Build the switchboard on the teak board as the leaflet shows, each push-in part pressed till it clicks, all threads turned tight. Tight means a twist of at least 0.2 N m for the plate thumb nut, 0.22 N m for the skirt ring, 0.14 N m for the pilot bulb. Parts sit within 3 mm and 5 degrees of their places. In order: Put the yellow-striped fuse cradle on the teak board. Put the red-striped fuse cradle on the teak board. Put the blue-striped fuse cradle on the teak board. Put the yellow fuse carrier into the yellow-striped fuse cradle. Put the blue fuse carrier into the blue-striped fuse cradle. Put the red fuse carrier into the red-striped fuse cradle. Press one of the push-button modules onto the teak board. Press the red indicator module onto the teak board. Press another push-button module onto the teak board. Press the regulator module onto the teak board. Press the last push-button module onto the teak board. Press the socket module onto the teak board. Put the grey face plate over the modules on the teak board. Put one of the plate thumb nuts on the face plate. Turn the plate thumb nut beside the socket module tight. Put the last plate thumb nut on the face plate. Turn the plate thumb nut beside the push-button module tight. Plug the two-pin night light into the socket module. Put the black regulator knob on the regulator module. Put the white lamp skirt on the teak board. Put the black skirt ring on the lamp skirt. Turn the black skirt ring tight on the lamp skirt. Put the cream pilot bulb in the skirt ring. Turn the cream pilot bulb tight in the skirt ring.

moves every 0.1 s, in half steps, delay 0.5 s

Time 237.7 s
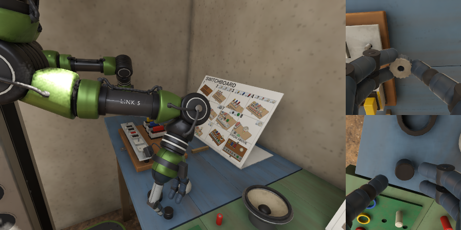C521 R502589332500600500562500578034t500474646i512525646m488525646e432510325 L446577456503600496468504595013t500516644i512486646m488484646e369508417

hold
Lt500482492
hold
hold
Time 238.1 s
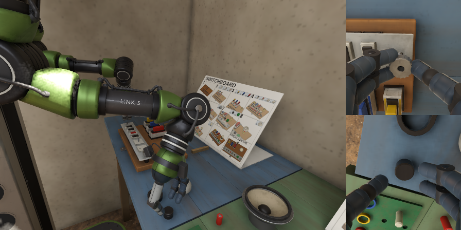C521 R502589332500600500562500578034t500474646i512525646m488525646e432510325 L448580446503600495463506593013t500516644i512486646m488484646e369509421

L499500497
L500502496
L500506496
L501508498
L500510500499500497500
L500512500
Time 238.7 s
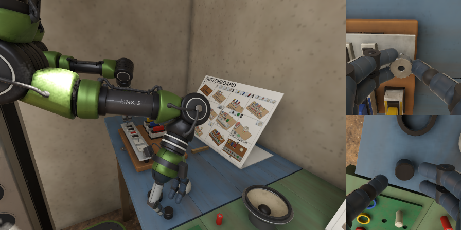C521 R502589332500600500562500578034t500474646i512525646m488525646e432510325 L448580446503600494463506593014t500516644i512486646m488484646e369509421

L498512499
L500512500
L500512500
L500510500
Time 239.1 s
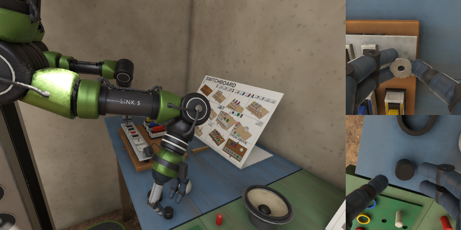C521 R502589332500600500562500578034t500474646i512525646m488525646e432510325 L448582446503600494464506593014t500516644i512486646m488484646e369509421

hold
hold
Lt500481492i500516493m500520491
Lt500482492
